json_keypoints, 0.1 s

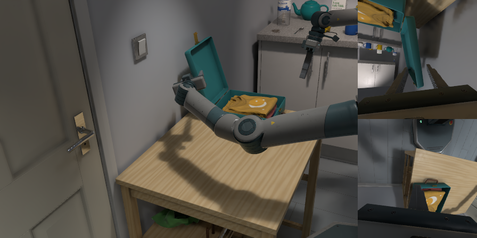R 309 -462 177, 23 25 -94, 21 93 30, 0. L 773 -245 248, 11 -99 -10, 95 14 -29, 63. Base. Camera 401 1249 858, 26 -84 -47, -96 -26 -7
{"right": {"points": [281.3, -492.3, 289.6, 307.1, -471.4, 173.9, 311.3, -452.8, 179.9]}, "left": {"points": [760.2, -126.0, 260.4, 812.5, -239.0, 235.6, 733.9, -250.2, 259.9]}, "base": [0.0, 0.0, 0.000]}

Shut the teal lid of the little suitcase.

{"right": {"points": [281.2, -492.3, 289.7, 306.9, -471.9, 173.8, 311.3, -452.3, 180.1]}, "left": {"points": [760.5, -128.2, 259.9, 812.8, -241.2, 235.2, 734.3, -252.5, 259.5]}, "base": [-0.1, 0.0, 0.000]}
